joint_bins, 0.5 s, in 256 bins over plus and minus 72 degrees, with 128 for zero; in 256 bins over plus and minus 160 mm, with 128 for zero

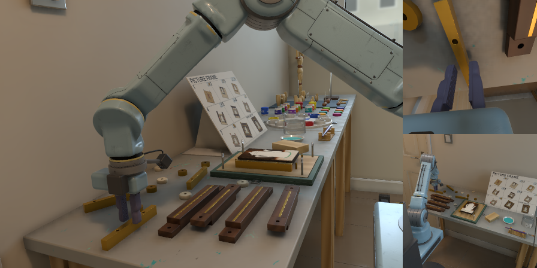R joints -15 45 11 87 -25 57 -75, 595 221 31, -1 0 -100, -100 1 1, 20. Torso joints 397. Base. Camera 203 691 304, 44 -87 -20, -90 -43 -7

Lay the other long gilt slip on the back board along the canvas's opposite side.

128 129 128 128 128 127 128 0 128 128 128 128
